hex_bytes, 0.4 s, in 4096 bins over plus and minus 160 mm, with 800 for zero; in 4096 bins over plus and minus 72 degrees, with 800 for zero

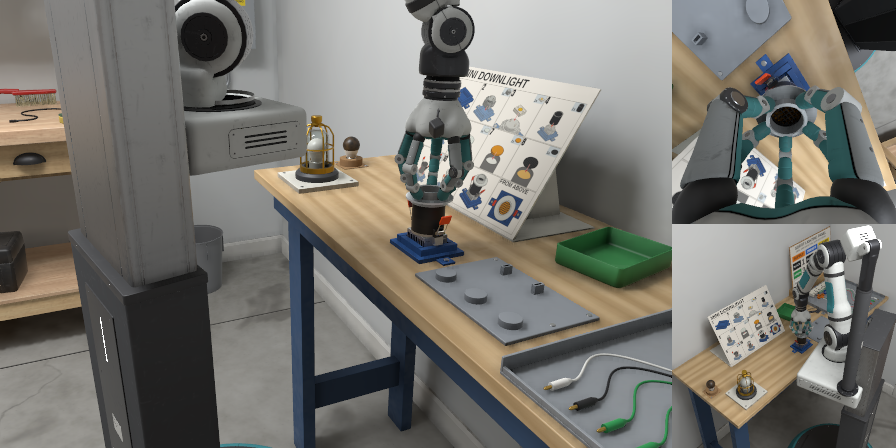R 164 293 944, -3 100 -2, -41 0 91, 43, tips 0 -31 146, 34 -11 147, 19 25 146, -13 22 146, -24 -7 145. Base. Camera 405, 0 36 93, 100 0 0

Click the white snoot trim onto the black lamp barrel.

80480083D800800800D27800800800800800800800800800800800800800800800800800800
